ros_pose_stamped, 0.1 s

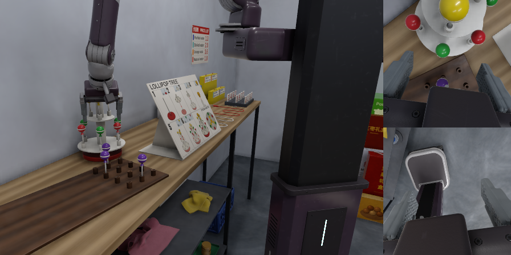R 329 -248 323, 0 0 -100, 0 -100 0, 94. L 163 595 173, 44 7 -90, 13 -99 -1, 94. Base. Camera -768 512 401, 93 -22 -28, -22 -98 3
right_pose: {position: {x: 0.3289, y: -0.2482, z: 0.3230}, orientation: {x: 1.000, y: 0.000, z: -0.001, w: 0.001}}
right_gripper: {position: 0.0940}
left_pose: {position: {x: 0.1635, y: 0.5948, z: 0.1729}, orientation: {x: -0.972, y: -0.062, z: -0.225, w: 0.021}}
left_gripper: {position: 0.0940}
base: {forward: 0.0000, left: 0.0000, turn_left: 0.000}

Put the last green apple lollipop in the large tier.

right_pose: {position: {x: 0.3290, y: -0.2483, z: 0.3230}, orientation: {x: 1.000, y: 0.000, z: -0.001, w: 0.001}}
left_pose: {position: {x: 0.1504, y: 0.5707, z: 0.2159}, orientation: {x: -0.968, y: -0.133, z: -0.212, w: 0.028}}
